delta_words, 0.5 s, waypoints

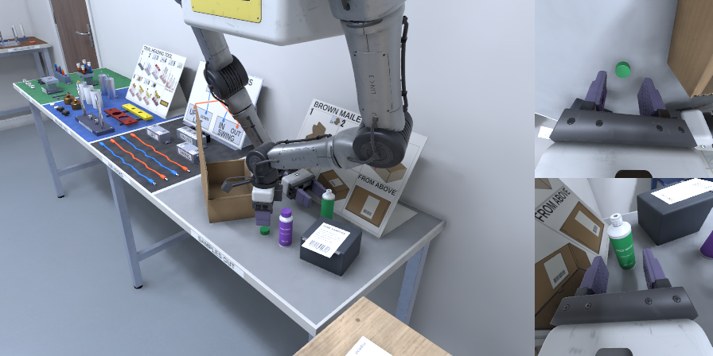R 142 628 993, 64 18 -75, -76 0 -65, 55. L -7 629 901, -1 100 0, 13 0 99, 50. Base. Camera 688, 0 49 87, 100 0 0

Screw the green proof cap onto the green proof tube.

R right 33 down 11 near 38 L down 44 near 2 tipaway 0 B500500500
